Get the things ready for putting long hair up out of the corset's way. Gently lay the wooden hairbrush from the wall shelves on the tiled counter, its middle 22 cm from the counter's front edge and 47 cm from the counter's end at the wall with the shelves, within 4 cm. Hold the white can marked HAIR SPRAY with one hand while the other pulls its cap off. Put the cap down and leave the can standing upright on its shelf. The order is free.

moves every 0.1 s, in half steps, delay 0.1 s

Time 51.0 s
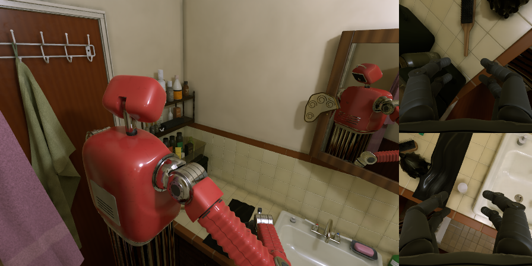C522 R576716439511584553598500481064t518460647i518540646m482540647r482460647e553639332 L467724518517591537507536407055t518535647i518465647m482464647r482536647e383678461

hold
hold
hold
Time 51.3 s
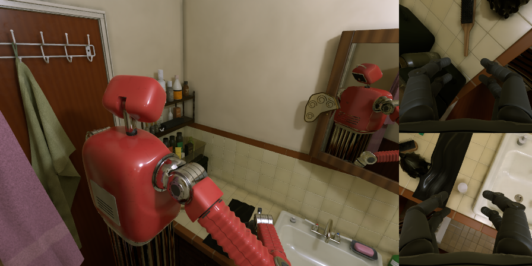C522 R576716439511584553598500481064t518460647i518540646m482540647r482460647e553639332 L468725518517591537507536407055t518535647i518465647m482464647r482536647e383678461

hold
hold
hold
hold
hold
hold
hold
hold
hold
hold
hold
hold
hold
hold
hold
L500498500
done
